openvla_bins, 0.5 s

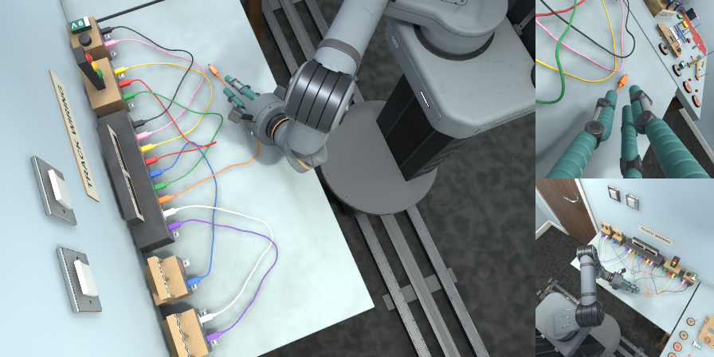R -84 -220 1119, -54 -55 63, -28 -59 -76, 21. Base. Camera 1078, 0 -26 -96

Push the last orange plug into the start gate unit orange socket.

124 123 132 128 130 129 42 128 128 128
